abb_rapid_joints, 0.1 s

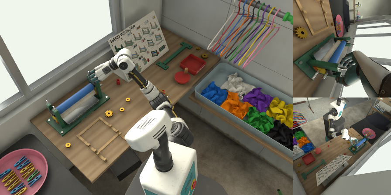R joints 56 44 97 74 -89 -76, 630 -378 182, 69 -10 -72, 17 99 2, 40, tips 15 19 124, 21 74 125, 4 74 125, -13 75 122, -27 77 109. Torso joints 194. Base. Camera -67 386 1255, 28 -56 -78, -89 -45 0
MoveAbsJ [56.2,44.1,97.2,74.5,-88.5,-75.9], vmax, fine, tool0;
g_MoveTo 39.9;
Set_thumb [15.5,19.3,124.5];
Set_index [21.0,74.1,125.2];
Set_middle [4.3,74.4,125.1];
Set_ring [-12.9,75.4,121.9];
Set_little [-27.4,77.0,109.1];
Set_torso [193.9];
Set_base [0.0,0.0,0.0];

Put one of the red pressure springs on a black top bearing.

MoveAbsJ [52.6,50.1,106.6,75.7,-86.1,-64.8], vmax, fine, tool0;
g_MoveTo 39.8;
Set_thumb [15.6,18.9,124.5];
Set_index [20.6,74.4,125.1];
Set_middle [4.3,74.3,125.1];
Set_ring [-12.9,75.2,121.8];
Set_little [-27.5,77.5,109.1];
Set_base [-0.1,0.2,0.0];
